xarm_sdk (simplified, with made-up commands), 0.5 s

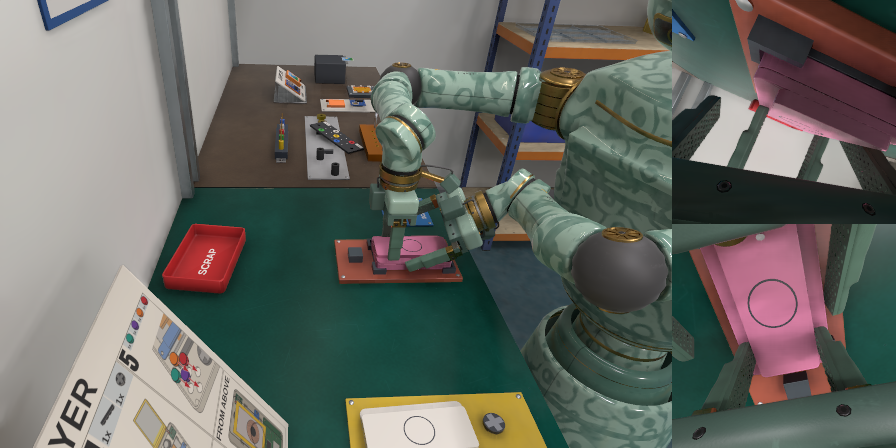R 514 -170 844, 0 1 -100, 32 95 1, 55. L 480 -170 844, 79 -37 -49, 31 93 -20, 110. Base. Camera 890 416 1338, -34 -76 -56, -92 39 4
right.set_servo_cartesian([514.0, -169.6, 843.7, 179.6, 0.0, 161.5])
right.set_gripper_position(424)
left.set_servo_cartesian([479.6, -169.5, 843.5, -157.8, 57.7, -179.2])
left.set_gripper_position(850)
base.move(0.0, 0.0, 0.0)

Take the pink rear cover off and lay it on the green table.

right.set_servo_cartesian([513.6, -169.1, 849.8, 179.6, -0.1, 161.0])
right.set_gripper_position(347)
left.set_servo_cartesian([474.7, -183.2, 837.3, -157.4, 57.5, -179.2])
base.move(0.0, 0.3, 0.1)
